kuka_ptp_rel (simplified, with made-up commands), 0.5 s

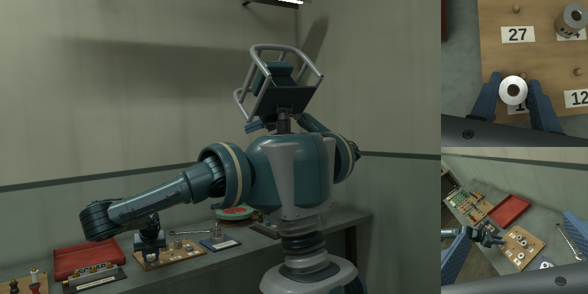R joints 72 65 -28 124 -76 60 17, 411 -151 1332, 53 79 -32, 79 -59 -16, 110. L joints 41 72 -67 116 -132 47 36, 456 296 884, 51 -17 -84, -31 -95 0, 32. Torso joints 448. Base. Camera -689 662 1365, 85 -52 -7, -52 -85 -6

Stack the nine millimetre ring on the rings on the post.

R: PTP_REL {A1 0.03, A2 -0.08, A3 -0.05, A4 -0.10, A5 -0.03, A6 0.04, A7 -0.04}
L: PTP_REL {A1 8.16, A2 -0.06, A3 5.48, A4 7.59, A5 9.92, A6 12.38, A7 -2.95}
L: GRIP(23.9)
